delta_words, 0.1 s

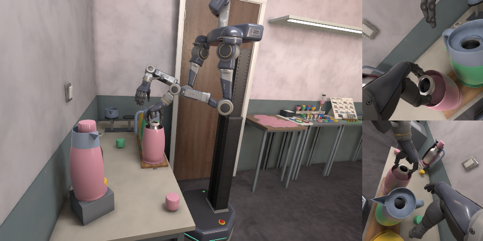R -225 285 1315, 0 100 0, -20 0 -98, 96, tips 15 -19 119, 21 113 120, 4 113 121, -12 114 118, -28 110 98. L -135 364 1136, 1 100 0, 99 -1 10, 54, tips 15 -12 124, 23 -81 125, 7 -81 125, -10 -42 56, -22 -42 51. Base. Camera 635, 2 29 96, 100 -8 0

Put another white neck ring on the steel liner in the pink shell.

R right 0t499499500i500500500m500500500r500499500l500500500 L down 8 close 15t501489499i500506500m500505499r500501501l500500500 B500500500
